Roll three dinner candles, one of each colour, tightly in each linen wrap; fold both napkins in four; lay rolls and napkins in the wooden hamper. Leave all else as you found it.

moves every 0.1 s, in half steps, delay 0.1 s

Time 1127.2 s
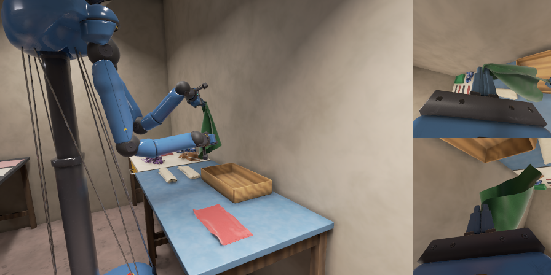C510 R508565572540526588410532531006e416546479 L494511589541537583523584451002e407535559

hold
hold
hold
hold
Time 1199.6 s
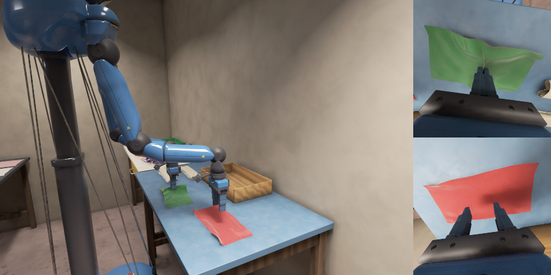C510 R508619479500600500459500591051e429544473 L447625554500600500463500593002e371547570

L500490500
hold
L500498500
hold
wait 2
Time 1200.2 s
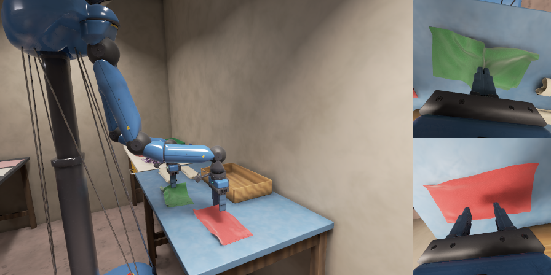C510 R508619479500600500459500591051e429544473 L447623554500600500463500593002e371547570

hold
L498502500
L500506500
L500514500
L500518500
L500522500
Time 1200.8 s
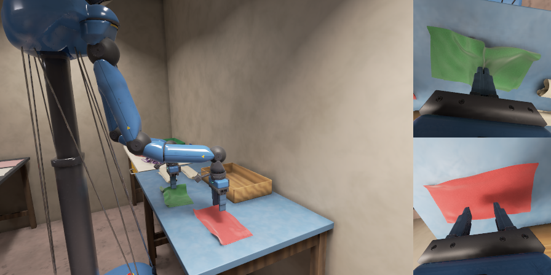C510 R508619479500600500459500591051e429544473 L447625554500600500463500593002e371547570

L500526498
L500528498
L500526500
L500522500
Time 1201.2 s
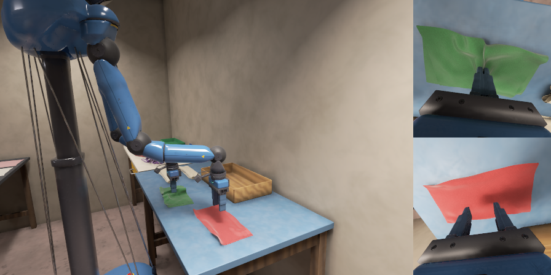C510 R508619479500600500459500591051e429544473 L447631554500600500463500593002e373547570

L500520500
L500514500
L502508500
L502504500
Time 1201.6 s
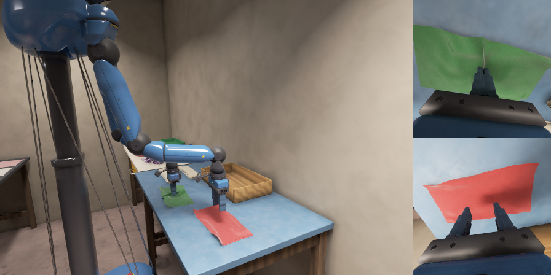C510 R508619479500600500459500591051e429544473 L447635554500600500463500593002e374546569

hold
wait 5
L498502500
hold
L500502500500498500510
